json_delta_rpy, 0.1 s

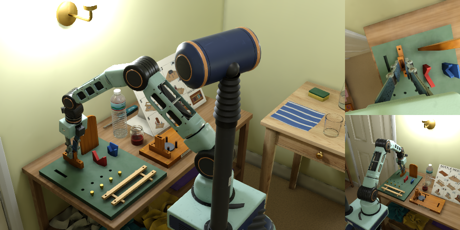R 655 94 869, 21 0 -98, 0 -100 0, 15. Base. Camera -569 975 1964, 53 -66 -53, -78 -62 0

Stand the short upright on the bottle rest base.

{"arm": {"position": {"x": -2.5, "y": -1.9, "z": 21.4}, "grip": 0.00}}
